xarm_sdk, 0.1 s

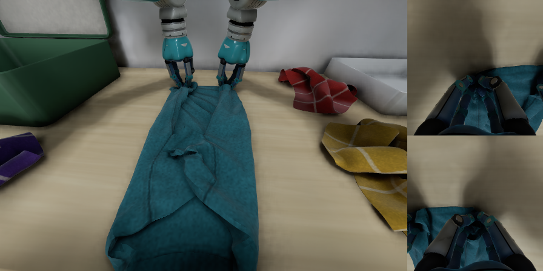R 607 -25 816, 13 11 -99, -70 -69 -17, 0, tips 0 -4 123, 5 0 125, 0 9 123, -10 0 122. L 597 110 816, 2 -6 -100, 71 -70 6, 1, tips 0 11 125, 6 0 125, 0 -4 125, -12 0 122. Base. Head 5 42. Camera 160 7 1000, 74 7 -67, 9 -100 0
right.set_servo_cartesian([606.9, -25.5, 816.4, -170.5, -0.8, -45.7])
right.set_gripper_position(3)
right.move_thumb(0.0, -4.3, 123.0)
right.move_index(5.1, 0.0, 125.0)
right.move_middle(0.0, 9.5, 122.7)
right.move_ring(-10.5, 0.0, 122.3)
left.set_servo_cartesian([596.6, 110.2, 815.6, 176.8, 1.8, 45.1])
left.set_gripper_position(9)
left.move_thumb(0.0, 10.8, 124.8)
left.move_index(6.2, 0.0, 125.4)
left.move_middle(0.0, -3.9, 124.8)
left.move_ring(-12.0, 0.0, 121.6)
base.move(0.0, 0.0, 0.0)
head.move(5.1, 41.9)

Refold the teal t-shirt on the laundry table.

right.set_servo_cartesian([606.9, -25.6, 815.8, -170.6, -0.8, -45.6])
right.set_gripper_position(0)
right.move_thumb(0.0, 23.4, 100.2)
right.move_index(-33.2, 0.0, 84.4)
right.move_middle(0.0, -27.4, 89.8)
right.move_ring(25.1, 0.0, 90.4)
left.set_servo_cartesian([596.6, 110.1, 813.8, 176.8, 1.9, 45.1])
left.set_gripper_position(0)
left.move_thumb(0.0, -20.6, 99.9)
left.move_index(-36.4, 0.0, 84.6)
left.move_middle(0.0, 33.0, 85.1)
left.move_ring(22.8, 0.0, 92.2)
base.move(0.3, 0.0, 0.0)
head.move(5.0, 41.8)
